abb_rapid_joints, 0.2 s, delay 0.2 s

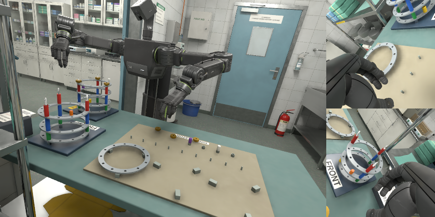R joints 95 26 -79 85 86 -67 12, 577 0 259, 0 0 -100, 65 76 0, 30, tips 12 18 105, 20 61 105, 6 60 105, -8 34 55, -18 33 50. L joints 75 106 -86 111 96 -42 -4, 403 486 130, 1 -5 -100, -99 13 -1, 22, tips 12 -22 104, 20 -57 105, 6 -57 105, -9 -34 56, -18 -33 50. Torso joints 741. Base. Camera 969 882 400, -76 -56 -33, -62 77 13
T_ROB_R: MoveAbsJ [94.6,25.5,-79.3,85.5,86.1,-66.6,11.6], vmax, fine, tool0;
T_ROB_R: g_MoveTo 29.9;
T_ROB_R: Set_thumb [12.3,18.0,104.8];
T_ROB_R: Set_index [20.1,60.7,105.4];
T_ROB_R: Set_middle [5.6,60.3,105.3];
T_ROB_R: Set_ring [-8.1,33.8,55.2];
T_ROB_R: Set_little [-18.2,33.3,50.0];
T_ROB_L: MoveAbsJ [75.5,105.8,-85.6,110.5,96.0,-42.1,-4.4], vmax, fine, tool0;
T_ROB_L: g_MoveTo 22.4;
T_ROB_L: Set_thumb [12.3,-21.9,104.4];
T_ROB_L: Set_index [20.1,-56.7,105.2];
T_ROB_L: Set_middle [5.6,-57.1,105.0];
T_ROB_L: Set_ring [-8.6,-34.1,55.7];
T_ROB_L: Set_little [-18.4,-33.0,49.5];
Set_torso [741.4];
Set_base [0.0,0.0,0.0];

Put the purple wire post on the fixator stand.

T_ROB_R: MoveAbsJ [94.7,25.5,-79.3,85.4,86.2,-66.6,11.5], vmax, fine, tool0;
T_ROB_R: g_MoveTo 30.1;
T_ROB_R: Set_thumb [12.4,18.6,104.8];
T_ROB_R: Set_index [19.4,60.2,105.9];
T_ROB_R: Set_ring [-8.1,33.8,55.3];
T_ROB_R: Set_little [-18.1,33.3,50.0];
T_ROB_L: MoveAbsJ [77.9,114.2,-96.4,102.4,112.8,-38.7,-34.9], vmax, fine, tool0;
T_ROB_L: g_MoveTo 22.5;
T_ROB_L: Set_thumb [12.4,-21.6,104.4];
T_ROB_L: Set_index [20.1,-56.2,105.2];
T_ROB_L: Set_middle [5.6,-56.5,104.9];
T_ROB_L: Set_ring [-8.6,-34.1,55.3];
T_ROB_L: Set_little [-17.7,-33.1,48.8];
